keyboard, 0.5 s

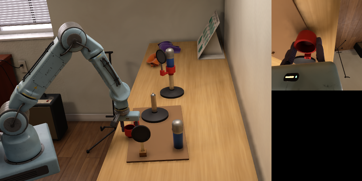R -133 803 1273, 0 100 1, -99 0 16, 53. Base. Camera 851, -4 43 90, 100 10 0

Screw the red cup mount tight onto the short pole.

> d1 r10 s1 x13
